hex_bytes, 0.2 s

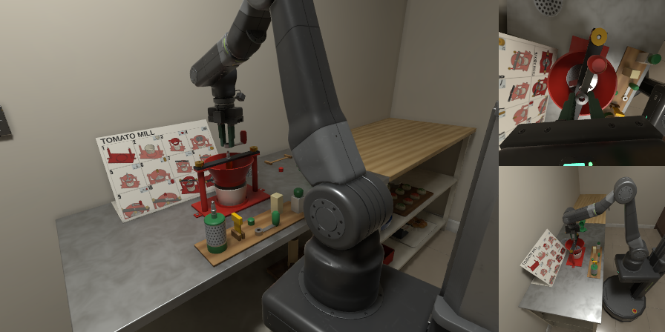R -85 247 863, 0 100 0, 86 0 -52, 23. Base. Camera 475, -2 36 93, 100 4 0

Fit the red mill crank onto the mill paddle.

7FB80482E8048077E3FFF800800800
